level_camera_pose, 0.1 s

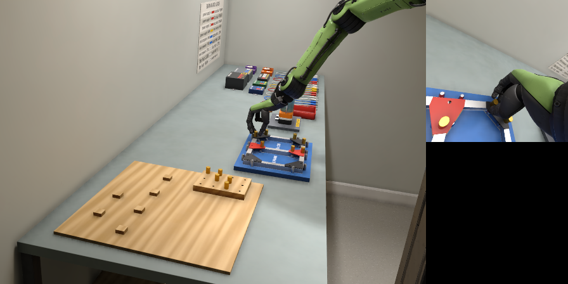R 198 535 1521, -4 100 3, -77 -5 63, 16, tips 14 31 124, 24 63 125, 6 62 125, -10 40 63. Base. Camera 592, 3 36 93, 100 -7 0
R550634630496600503423495563016t500500500i500500500m500500500r500500500 B500500500

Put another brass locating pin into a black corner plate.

R550632630496600503423495563015i500499500r500500502
